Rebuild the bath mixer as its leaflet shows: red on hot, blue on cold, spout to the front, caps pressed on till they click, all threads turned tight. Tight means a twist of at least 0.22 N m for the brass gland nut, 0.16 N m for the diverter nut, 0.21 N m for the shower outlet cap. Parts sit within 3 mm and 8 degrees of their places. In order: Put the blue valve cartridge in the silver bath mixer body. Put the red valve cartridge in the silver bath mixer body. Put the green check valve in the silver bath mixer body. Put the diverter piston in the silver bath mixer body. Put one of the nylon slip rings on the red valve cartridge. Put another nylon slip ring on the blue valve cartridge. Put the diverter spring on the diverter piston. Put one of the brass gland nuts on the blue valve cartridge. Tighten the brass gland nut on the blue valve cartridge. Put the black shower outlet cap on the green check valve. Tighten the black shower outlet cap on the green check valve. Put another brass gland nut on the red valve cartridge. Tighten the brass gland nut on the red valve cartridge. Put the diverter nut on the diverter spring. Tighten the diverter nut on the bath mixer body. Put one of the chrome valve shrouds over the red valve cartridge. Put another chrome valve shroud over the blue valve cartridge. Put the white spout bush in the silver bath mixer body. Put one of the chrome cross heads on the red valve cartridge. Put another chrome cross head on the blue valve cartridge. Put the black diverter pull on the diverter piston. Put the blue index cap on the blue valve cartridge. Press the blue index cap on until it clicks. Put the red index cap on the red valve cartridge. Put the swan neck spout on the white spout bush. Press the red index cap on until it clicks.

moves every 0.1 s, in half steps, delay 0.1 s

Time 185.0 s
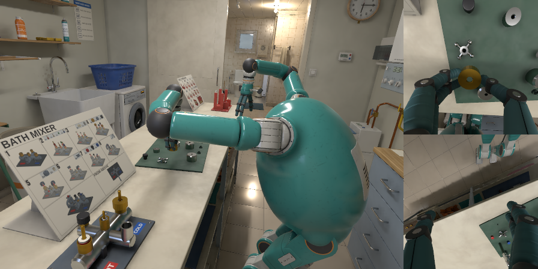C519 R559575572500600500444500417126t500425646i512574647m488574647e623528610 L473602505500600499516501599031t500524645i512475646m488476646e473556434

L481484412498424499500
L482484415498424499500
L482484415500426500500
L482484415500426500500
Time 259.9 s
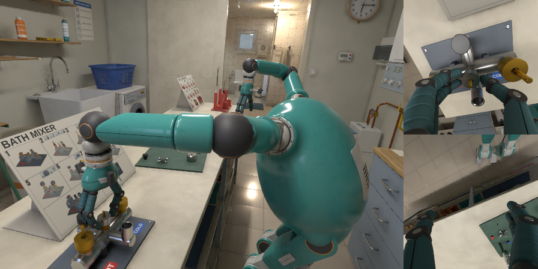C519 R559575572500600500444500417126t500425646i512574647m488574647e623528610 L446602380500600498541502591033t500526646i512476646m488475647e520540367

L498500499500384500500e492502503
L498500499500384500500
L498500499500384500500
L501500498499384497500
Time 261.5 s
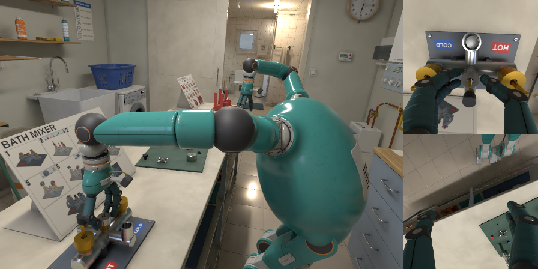C519 R559575572500600500444500417126t500425646i512574647m488574647e623528610 L446602379499600503487503401035t500526646i512475646m488474647e520537368

L502498501500384500500
L500500500500386500500
L500502500501392498500e502498501
L501500503500404500500
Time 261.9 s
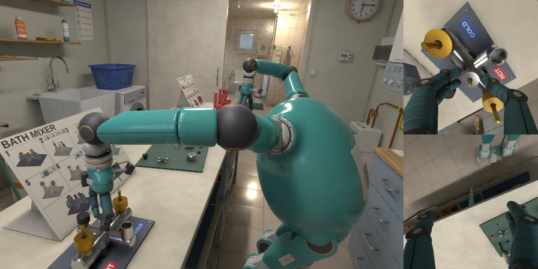C519 R559575572500600500444500417126t500425646i512574647m488574647e623528610 L446602379498600502566503425035t500526646i512475646m488474647e521536367

L502500501500442500500
L500500500500478500500
hold
hold
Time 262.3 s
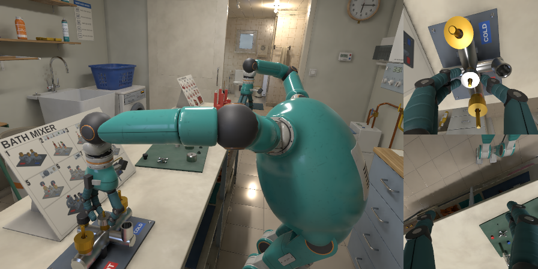C519 R559575572500600500444500417126t500425646i512574647m488574647e623528610 L446602380497600501589503454035t500526646i512475646m488474647e522536368

L500500500500502500500t500495500i500504500m500505500
Li500505500m500506500
L500500500500502500500t500494500m500506500
L500500500500504500500t500499500i500505500m500506500
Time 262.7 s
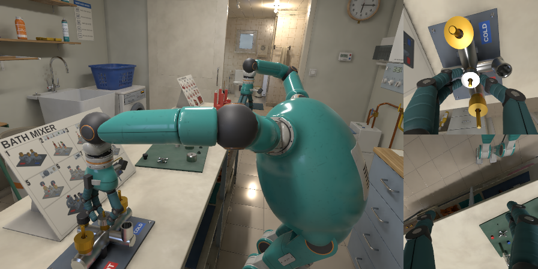C519 R559575572500600500444500417126t500425646i512574647m488574647e623528610 L446602380497600501588503453027t500523646i512479646m488479647e521536368

Li500505500m500506499
L499500502500506500500t500494498i500503499m500504498
L500500500500532500500t500485495i500508497m500509497
L500500500500562500500t500477490i500513494m500514494
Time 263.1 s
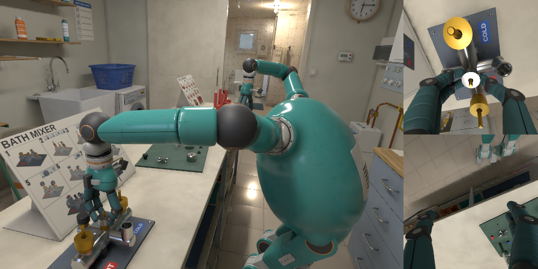C519 R559575572500600500444500417126t500425646i512574647m488574647e623528610 L446602380497600501585503448024t500523646i512481647m488482647e521536368

L500500500500588500500t500476490i500516494m500517494e499508497
L498500499500604500500m500517493
L498498499502612501500
L498498499500614500500
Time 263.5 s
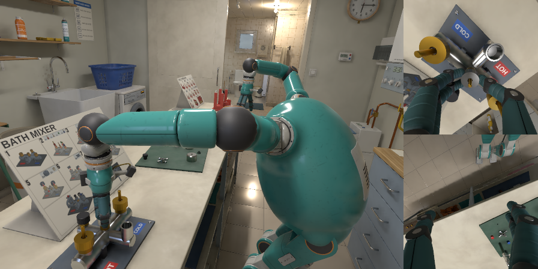C519 R559575572500600500444500417126t500425646i512574647m488574647e623528610 L446602379499600503534503406022t500520645i512481646m488482646e521537367

L499498502500614500500e493508501
L499498502500614500500
L499498502500614500500
L499500502500614500500
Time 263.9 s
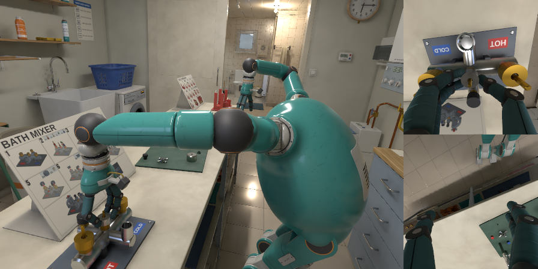C519 R559575572500600500444500417126t500425646i512574647m488574647e623528610 L446602379501600503452503412022t500520645i512481646m488482646e520538368

L499500502502614501500e496506500
L500498500502614501500
L500500500500614500500
L500500500500614500500
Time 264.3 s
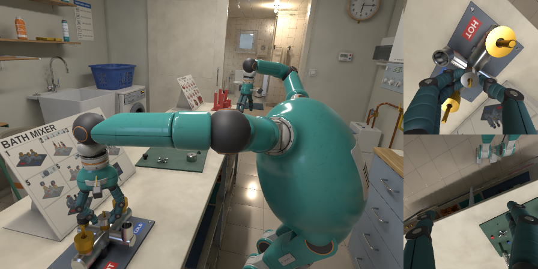C519 R559575572500600500444500417126t500425646i512574647m488574647e623528610 L445602380503600502403503478022t500520645i512481646m488482646e519538368

L500498500500614500500e498506499
L500500500502614501500
L500500500502614501500
L500498500499614502500
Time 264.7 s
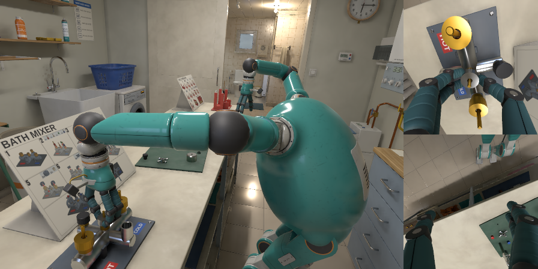C519 R559575572500600500444500417126t500425646i512574647m488574647e623528610 L446602380503600500419502558022t500520645i512481646m488482646e518539368

L500500500499614502500e504506495
L500500500502614501500
L500498500502614501500
L500500500500614500500
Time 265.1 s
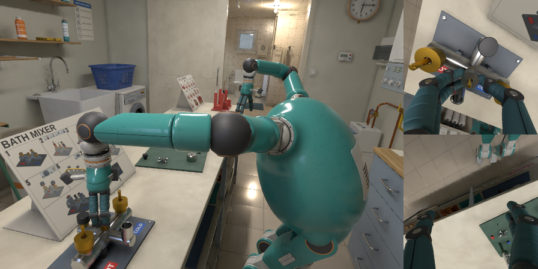C519 R559575572500600500444500417126t500425646i512574647m488574647e623528610 L446602380501600498490502599022t500520645i512481646m488482646e519539367

L500500500500614500500e507508495
L500500500502612501500
L498500499502606501500
L500500500500594500500
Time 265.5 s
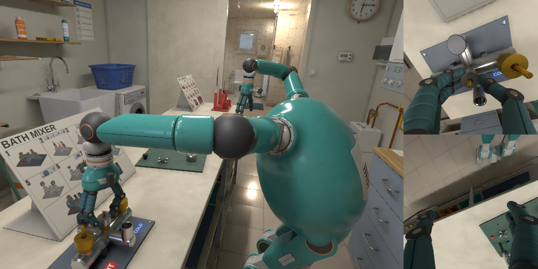C519 R559575572500600500444500417126t500425646i512574647m488574647e623528610 L446602380499600498566502575022t500520645i512481646m488482646e520540367

L500500500500558500500
L498500499500522500500
hold
hold
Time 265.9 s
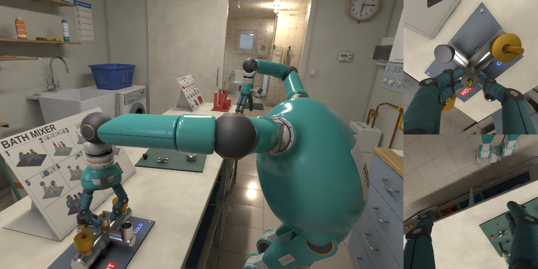C519 R559575572500600500444500417126t500425646i512574647m488574647e623528610 L446602380498600498588502548022t500520645i512481646m488482646e521540366

Lt500483493i500513495m500513495
L497500501500504500500t500494498i500505499m500504499
Lt500501500i500499500m500499500
Lt500502500i500498500m500498500
Lt500502500i500496500m500497500
L500498500500502500500t500503500i500496500m500496500
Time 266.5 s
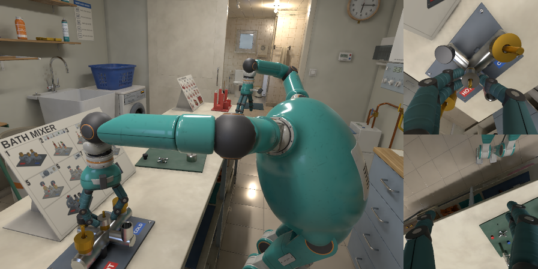C519 R559575572500600500444500417126t500425646i512574647m488574647e623528610 L446602380498600498588502547026t500523646i512480646m488480647e521540366

L500484500t500512500i500488500m500486500
L502470501500498500500t500519500i500481500m500479500
L504456506t500519500i500480500m500479500
L505448516500502500500
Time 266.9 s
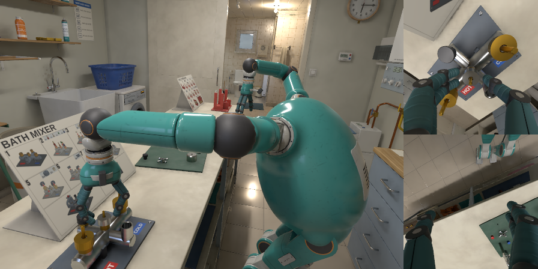C519 R559575572500600500444500417126t500425646i512574647m488574647e623528610 L446599380498600498588503547049t500534646i512469647m488468647e521540366

L515460541500512500500e501504498
L525480568501520498500i500497500e501504498
L533496592501526498500e501504498
L538504608500532500500e495502502
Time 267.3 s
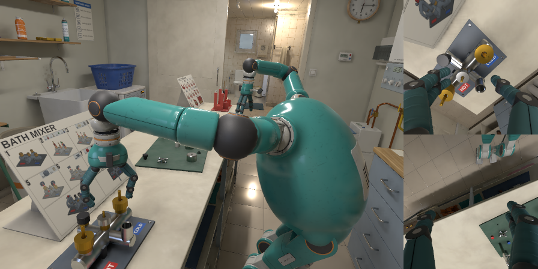C519 R559575572500600500444500417126t500425646i512574647m488574647e623528610 L449591388498600499592502540074t500546646i512455647m488455647e521540366

L541508616500534500500
L541510616501534498500
L541514616501534498500
L541514616503534499500
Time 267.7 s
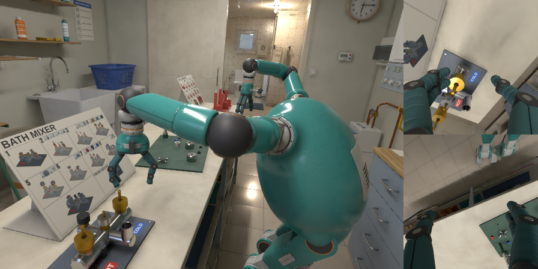C519 R559575572500600500444500417126t500425646i512574647m488574647e623528610 L458592412498600498599503517075t500546646i512455647m488454647e519540367

L541512616503534499500
L539512615501534498500
L539512615501536498500
L542512614503536499500
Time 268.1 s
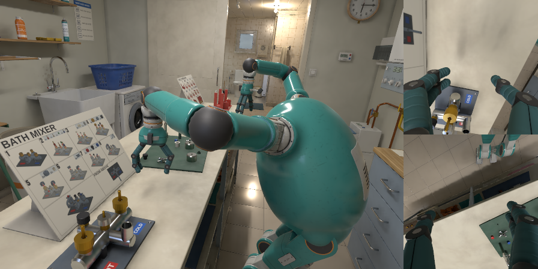C519 R559575572500600500444500417126t500425646i512574647m488574647e623528610 L467595438498600499600502491075t500546646i512455647m488454647e508539374

L542512614503534499500
L541512616501534498500e431490582
L541512616500534500500
L539510615502534501500
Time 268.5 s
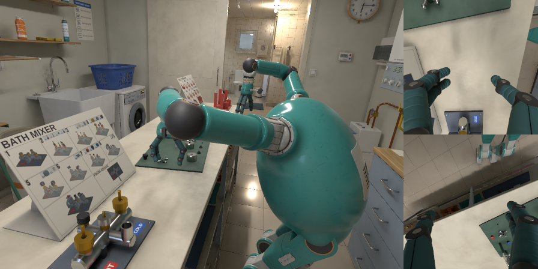C519 R559575572500600500444500417126t500425646i512574647m488574647e623528610 L476598462499600500594501465075t500546646i512455647m488454647e493538389

L540514613503534499500
L541514616503534499500
L541516616502534501500e461498619
L540518613500534500500
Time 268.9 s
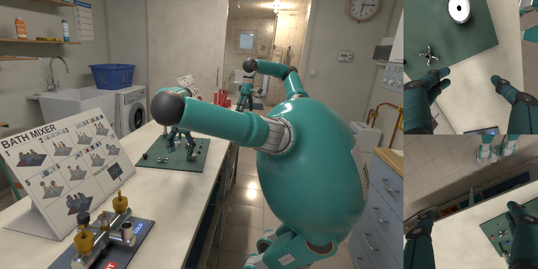C519 R559575572500600500444500417126t500425646i512574647m488574647e623528610 L485600487499600501582502442075t500546646i512455647m488454647e481538412

L538520604501530498500
L532526589503526499500
L522522564502518501500
L513518537502510501500
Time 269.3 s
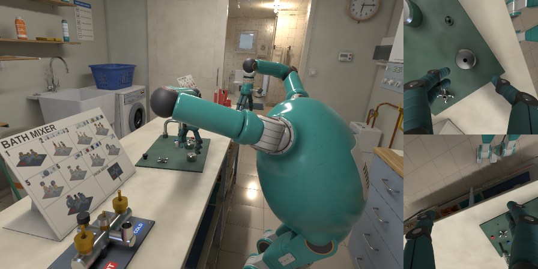C519 R559575572500600500444500417126t500425646i512574647m488574647e623528610 L493605510499600501567501425075t500546646i512455647m488454647e476539436

L505510516
hold
hold
hold
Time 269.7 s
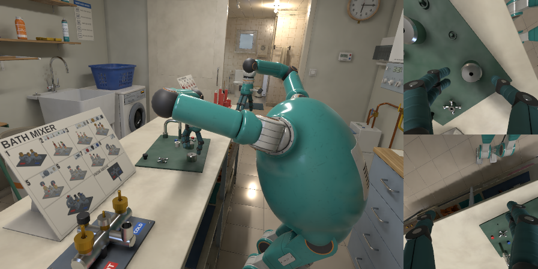C519 R559575572500600500444500417126t500425646i512574647m488574647e623528610 L495608515499600502563502423075t500546646i512455647m488454647e476541442

L499508497500502500500t500495500i500505500m500505500
L499518497
L497530496i500505500m500505500e499506502
L497538496498500499500t500496500i500505500m500505500e498510504
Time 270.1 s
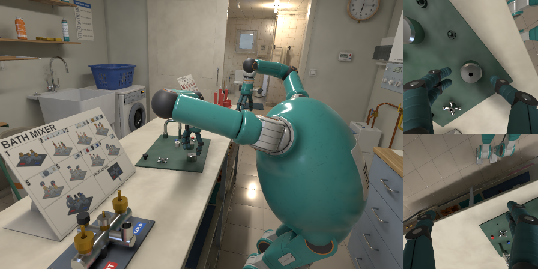C519 R559575572500600500444500417126t500425646i512574647m488574647e623528610 L495609514499600502563502422068t500543646i512458647m488457647e475542441

L499532497t500495500i500505500m500505500
L500522500i500505500m500505500
L500510500t500495500i500505500m500505500
Lt500495500i500505500m500505500
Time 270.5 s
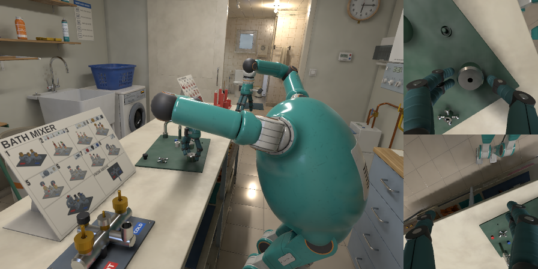C519 R559575572500600500444500417126t500425646i512574647m488574647e623528610 L495616514500600501563501422058t500538646i512463647m488463647e475544442

Lt500495500i500505500m500505500
Lt500494500i500505500m500505500
Lt500494500i500505500m500505500
Lt500494500i500505500m500505500
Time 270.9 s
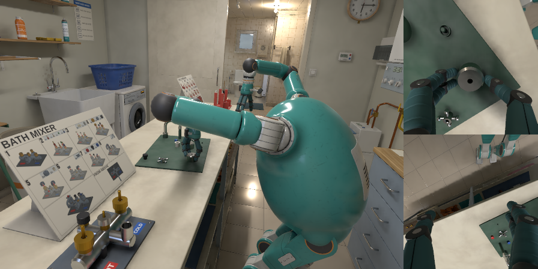C519 R559575572500600500444500417126t500425646i512574647m488574647e623528610 L495616514499600501563501422047t500532646i512469647m488468647e475544442

Lt500500499i500501500m500502500
Lt500493498i500505499m500505499
Lt500486496i500510497m500509497
L500498500t500481494i500514496m500513496
L500492500t500482495
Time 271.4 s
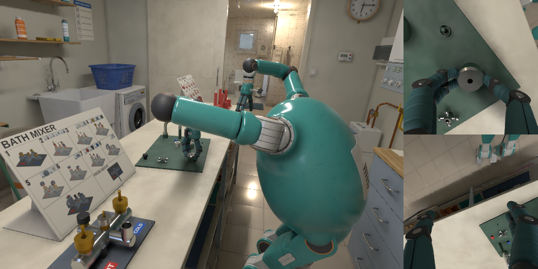C519 R559575572500600500444500417126t500425646i512574647m488574647e623528610 L495616514499600501563501422042t500530645i512470647m488471647e475544442

L500480500
L500466500
L500456500
L502460501
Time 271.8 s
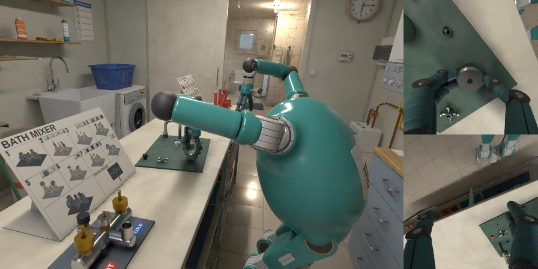C519 R559575572500600500444500417126t500425646i512574647m488574647e623528610 L495612514499600501563501422041t500529645i512471646m488471646e475543441

L500472500
hold
L500496500
hold
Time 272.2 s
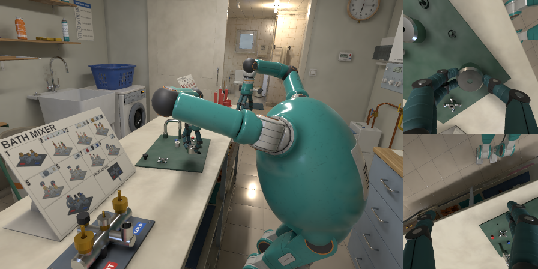C519 R559575572500600500444500417126t500425646i512574647m488574647e623528610 L495606514499600501563501422041t500529645i512471646m488471646e476540441

hold
L496492489500496500500
L491486473500488500500
L484480447500476500500
L477476424500464500500
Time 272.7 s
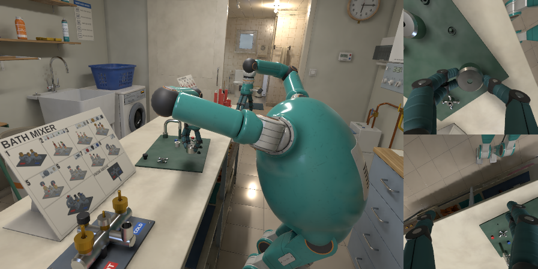C519 R559575572500600500444500417126t500425646i512574647m488574647e623528610 L494605511499600501566501425041t500529645i512471646m488471646e476539438

L471474405500454500500e519478398
L468476397500450500500
L469476396500446500500
L468478393500446500500
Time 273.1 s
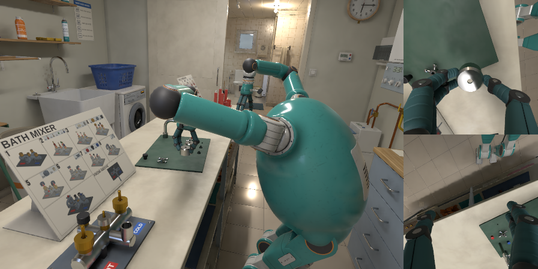C519 R559575572500600500444500417126t500425646i512574647m488574647e623528610 L488600492499600501586502449041t500529645i512471646m488471646e480536417

L468480393498446499500
L467480395498446499500
L467478395498446499500
L468478393500446500500
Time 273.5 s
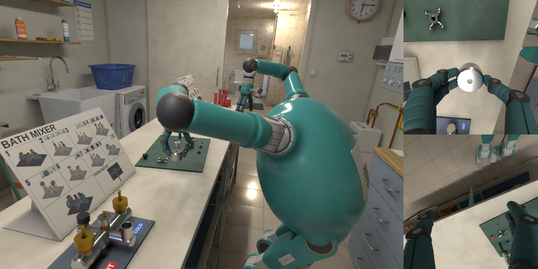C519 R559575572500600500444500417126t500425646i512574647m488574647e623528610 L481595469499600501599502487041t500529645i512471646m488471646e490536394

L468480393499446502500
L467480395497446501500
L467478395498446499500
L467478395500444500500
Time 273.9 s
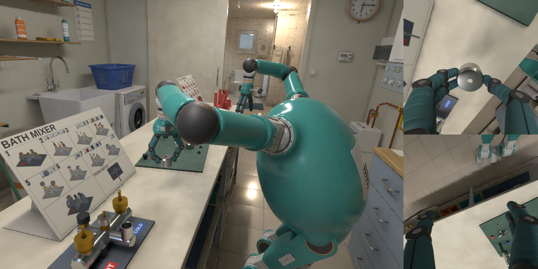C519 R559575572500600500444500417126t500425646i512574647m488574647e623528610 L474591446498600500596502528041t500529645i512471646m488471646e504538377

L469480396499446502500e553514459
L469480396497446501500
L467480395498446499500
L468480393498446499500
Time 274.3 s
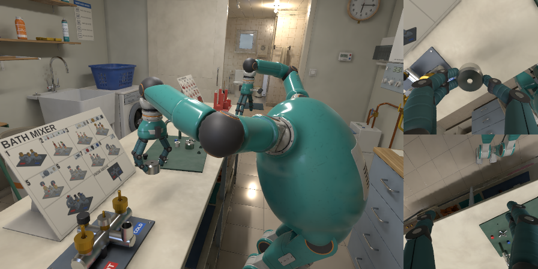C519 R559575572500600500444500417126t500425646i512574647m488574647e623528610 L466586424498600500577502564041t500529645i512471646m488471646e517540368

L467478395499446502500
L467480395499446502500
L467480395499446502500e514504494
L467480395499446502500e504506497
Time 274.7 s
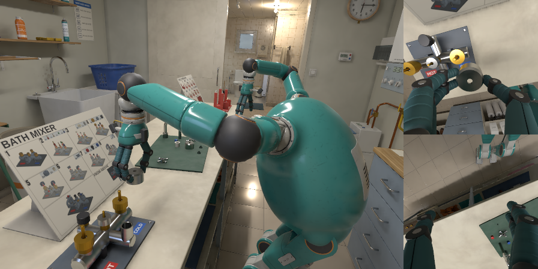C519 R559575572500600500444500417126t500425646i512574647m488574647e623528610 L459582401499600499545501589041t500529645i512471646m488471646e524541365

L467482395498446499500
L467488395497446501500
L470498403497450501500
L473508413499458502500
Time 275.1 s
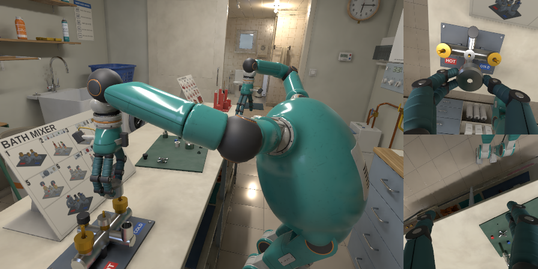C519 R559575572500600500444500417126t500425646i512574647m488574647e623528610 L452578378499600499506501600041t500529645i512471646m488471646e524541365

L479514438499470502500
L487514463497482501500
L494508486
hold
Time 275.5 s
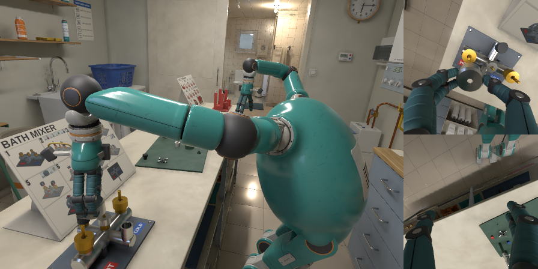C519 R559575572500600500444500417126t500425646i512574647m488574647e623528610 L448581363499600499481501598041t500529645i512471646m488471646e521540366

hold
hold
hold
hold
L490504497
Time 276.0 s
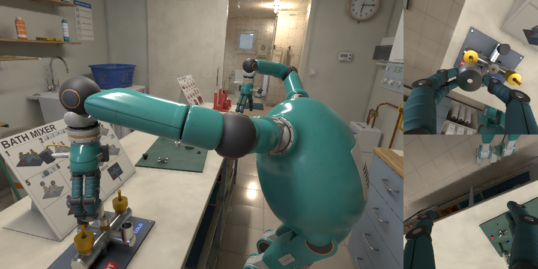C519 R559575572500600500444500417126t500425646i512574647m488574647e623528610 L447581363499600498481502598041t500529645i512471646m488471646e521540366

L479510497
L473520496502500501500
L474528494
L485528495
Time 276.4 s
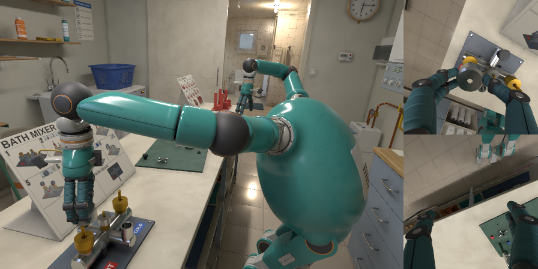C519 R559575572500600500444500417126t500425646i512574647m488574647e623528610 L443585362499600499481501598041t500529645i512471646m488471646e518539368

L496526500
L502530501
L500538500
L500546500e503510495
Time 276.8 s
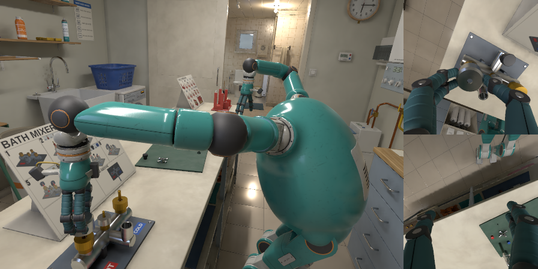C519 R559575572500600500444500417126t500425646i512574647m488574647e623528610 L442591362499600499481501598041t500529645i512471646m488471646e517540368

L500550500
L500542500
L500528500
L500512500
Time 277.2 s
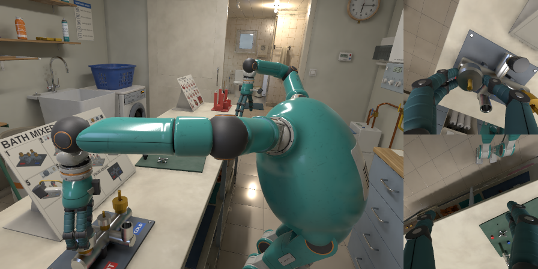C519 R559575572500600500444500417126t500425646i512574647m488574647e623528610 L442601362499600499481501598041t500529645i512471646m488471646e517541368

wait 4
L500500500t500492498i500507499m500506499
Lt500499500i500501500m500501500
Lt500501500i500499500m500499500
L500500500500502500500t500502500i500497500m500497500
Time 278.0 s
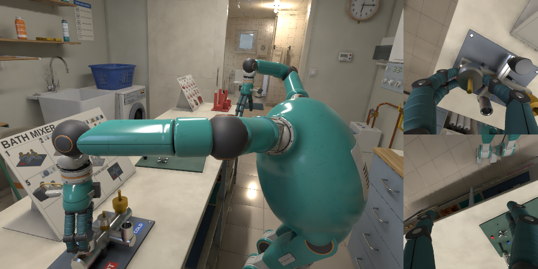C519 R559575572500600500444500417126t500425646i512574647m488574647e623528610 L442602362499600499481501598043t500530646i512470647m488471647e517541368

Lt500503500i500496500m500496500
L500498500t500508500i500492500m500492500
L500486500t500515500i500486500m500486500
L500470500500498500500
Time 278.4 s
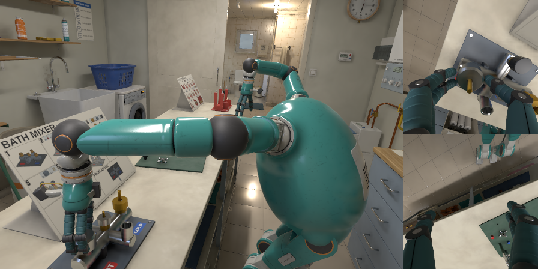C519 R559575572500600500444500417126t500425646i512574647m488574647e623528610 L442601362499600499482501598055t500536646i512464647m488464647e517541368

L502450501i500493500
L502436505
L506438523500504500500
L512450548500508500500
